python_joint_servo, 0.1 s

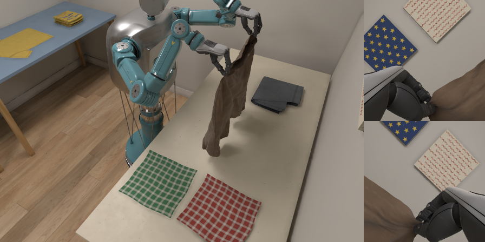R joints 89 39 -33 108 42 -99 38, 573 -248 1293, 46 0 -89, 89 0 46, 0, tips 16 36 124, 22 49 125, 5 46 125. L joints 99 20 -50 103 34 -104 53, 574 96 1292, 47 0 -88, -88 0 -47, 0, tips 16 -34 124, 21 -46 124, 3 -43 123. Torso joints 309. Base. Camera 833 -1048 1852, -35 62 -71, 87 49 0
right.servo_j([1.556, 0.677, -0.583, 1.888, 0.734, -1.730, 0.656])
right.gripper.move(0.000)
right.move_thumb(0.016, 0.036, 0.124)
right.move_index(0.022, 0.049, 0.125)
right.move_middle(0.005, 0.046, 0.125)
left.servo_j([1.729, 0.347, -0.876, 1.792, 0.593, -1.814, 0.933])
left.gripper.move(0.000)
left.move_thumb(0.016, -0.034, 0.124)
left.move_index(0.021, -0.046, 0.124)
left.move_middle(0.003, -0.043, 0.123)
torso.move(0.309)
base.move(0.000, 0.000, 0.000)

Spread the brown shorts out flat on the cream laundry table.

right.move_thumb(0.019, 0.068, 0.109)
right.move_index(0.018, 0.027, 0.113)
right.move_middle(0.005, 0.037, 0.120)
left.move_thumb(0.019, -0.065, 0.111)
left.move_index(0.018, -0.027, 0.114)
left.move_middle(0.006, -0.037, 0.119)
